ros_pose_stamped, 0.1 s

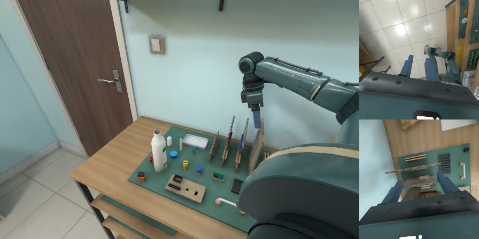R 301 -603 256, -28 -16 -95, -50 87 0, 88. L 308 350 333, 0 0 -100, 0 -100 0, 31. Base. Head -39 33. Camera 98 -56 575, 65 -53 -54, -63 -78 0
right_pose: {position: {x: 0.3015, y: -0.6031, z: 0.2556}, orientation: {x: 0.255, y: -0.953, z: 0.041, w: 0.159}}
right_gripper: {position: 0.0876}
left_pose: {position: {x: 0.3077, y: 0.3502, z: 0.3332}, orientation: {x: -1.000, y: 0.000, z: -0.001, w: 0.002}}
left_gripper: {position: 0.0306}
base: {forward: 0.0000, left: 0.0000, turn_left: 0.000}
head: {pan: -0.681, tilt: 0.576}

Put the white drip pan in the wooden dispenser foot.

right_pose: {position: {x: 0.3121, y: -0.6002, z: 0.2539}, orientation: {x: 0.256, y: -0.954, z: 0.041, w: 0.152}}
left_pose: {position: {x: 0.3080, y: 0.3502, z: 0.3330}, orientation: {x: -1.000, y: 0.000, z: 0.000, w: 0.002}}
head: {pan: -0.680, tilt: 0.575}
